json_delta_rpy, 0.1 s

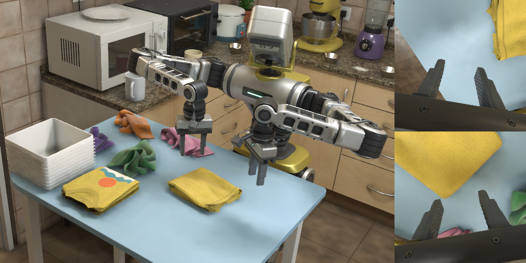R 365 -70 105, 0 1 -100, 75 -66 -1, 54. L 404 192 142, 0 0 -100, -56 -83 0, 46. Base. Camera 1507 774 906, -72 -52 -46, -61 79 6

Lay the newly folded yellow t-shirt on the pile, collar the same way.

{"right": {"position": {"x": 3.3, "y": 0.5, "z": -1.0}, "rotation": {"roll": 0.0, "pitch": 0.0, "yaw": -3.7}}, "left": {"position": {"x": -3.3, "y": 5.3, "z": 0.4}, "rotation": {"roll": 0.0, "pitch": 0.0, "yaw": -1.1}}}
